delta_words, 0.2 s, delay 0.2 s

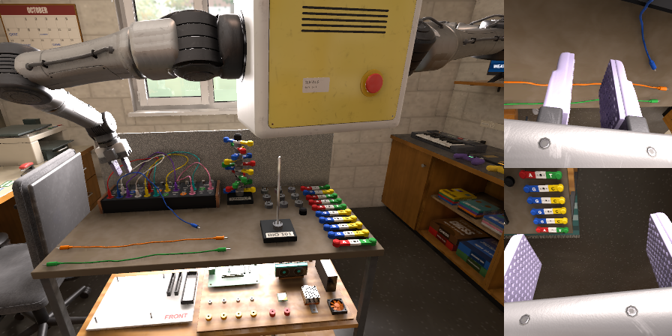R 446 57 1025, 0 100 0, 97 0 25, 94. L -469 336 874, 22 97 8, 96 -23 17, 25. Camera 528, 0 36 93, 100 1 0

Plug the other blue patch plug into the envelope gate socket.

R right 0 L right 65 down 22 near 18 tipnear 15 ccw 9 tipright 7
